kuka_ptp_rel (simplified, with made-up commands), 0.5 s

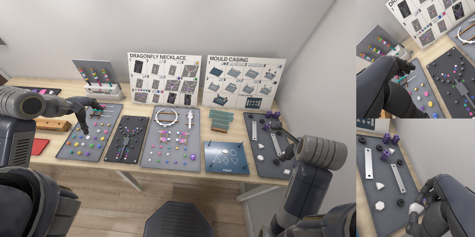R joints 81 14 -59 130 -6 -104 27, 353 -381 158, 0 0 -100, 65 -76 0, 9, tips 17 30 107, 18 62 108, 6 45 64, -10 43 57, -22 42 51. L joints 89 54 -62 119 58 -92 9, 403 369 230, 0 0 -100, -100 0 0, 96, tips 15 12 123, 21 -106 124, 4 -106 125, -13 -107 122, -28 -104 102. Torso joints 660. Base. Camera 106 7 664, 60 5 -79, 9 -100 0

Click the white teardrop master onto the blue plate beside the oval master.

R: PTP_REL {A1 -4.58, A2 10.21, A3 -1.43, A4 -1.56, A5 14.64, A6 0.29, A7 -1.31}
R: GRIP(0.0)
